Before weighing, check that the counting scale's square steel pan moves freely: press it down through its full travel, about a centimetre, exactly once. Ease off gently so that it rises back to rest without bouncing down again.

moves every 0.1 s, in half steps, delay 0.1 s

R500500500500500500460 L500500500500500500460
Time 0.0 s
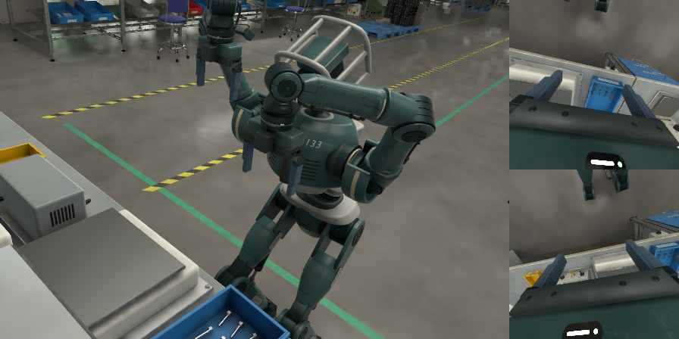C530 R487591506500600500576500435110e478567574 L519613436500600500575500433110e592574451

R492502492500500500460 L493502497500500500460
R480506476498500500460e480512476 L480504492499500502460
R463514455499500502460e472516461 L463508484499500502460
R447520441497500503460e476516452 L450512479499500502460
R438526430495500503460e486514448 L441516475497500505460
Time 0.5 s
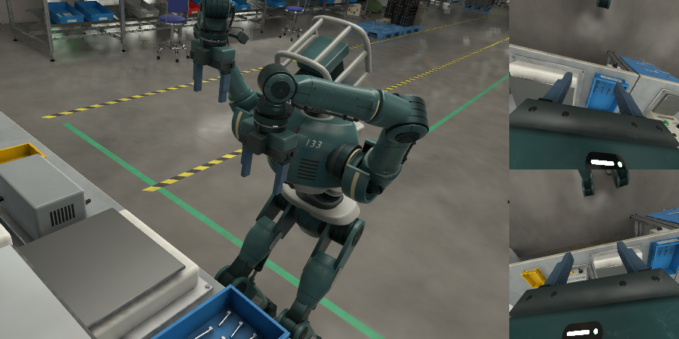C530 R480594498499600498576500435072e473570567 L513614434499600499575501433068e585576450

R435530425495500503460e487518444 L438520473495500505460
R435534423495500503460e486520440 L436522472497500505460
R432540421495500503460e487522437 L434526472497500505460
R433544425495500503460 L436528474497500505460e442538491
R436546427495500505464 L441530475495498505500
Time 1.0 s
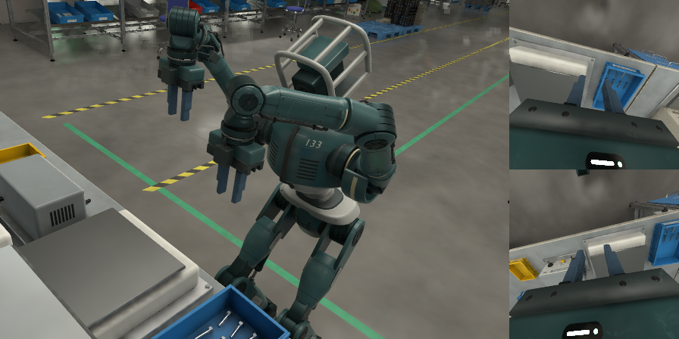C530 R463603479497600494576499435027e470575551 L496620427494600496574502433023e570583450

R438552426495500505500 L440534473496498507500
R440556430495500503500 L441536475
R441560434495500503500 L441538477497500505500
R443564433495500503500 L444542478495500505500
R449570438495500505500 L447546477496500507500
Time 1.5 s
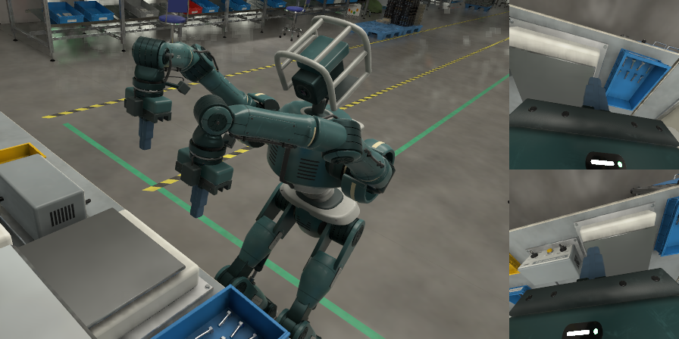C530 R447617460494599490576498435000e467586535 L481630420490599493575503434000e555593450

R451576442493500506500 L452550478497500507500
R455584449 L455554482497500505500
R458590454495500503500 L459558483495500505500
R469590462495500503500 L468558485495500505500
R477584472495500503500 L477556489497500505500
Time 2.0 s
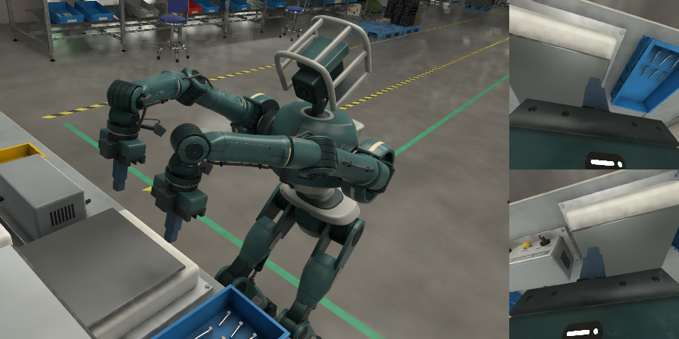C530 R437637448491599486576498435000e465597526 L471642416485599491575505434000e546603452

R486574483495500503500 L484550493497500505500
R490562492 L491542496
R497544497 L498530499
R500530498498500500500 L498520500499500502500
R500516498 L500510498
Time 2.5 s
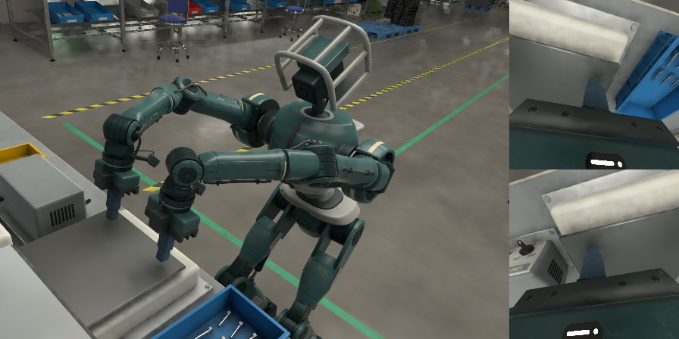C530 R434653444489598483576497435000e460605526 L468654415483598489574506434000e547607448

hold
R500500500 L500500500
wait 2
R500502500 L500504500
R500508500 L500508500
R500512500 L500512500
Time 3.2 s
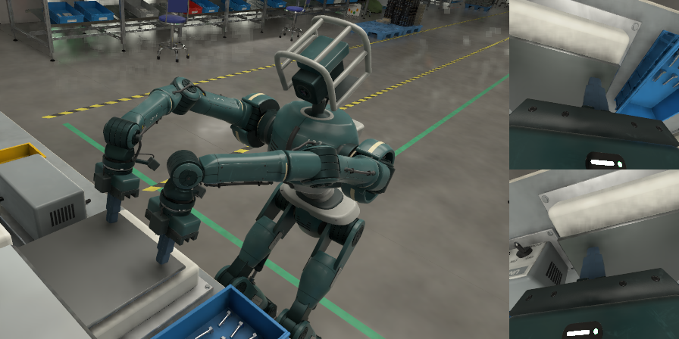C530 R434655444489598482576497435000e460605526 L468655415482598489575506434000e548607447

R500512500 L500512500
R500514500 L500512500
R500500500 L500496500
hold
hold
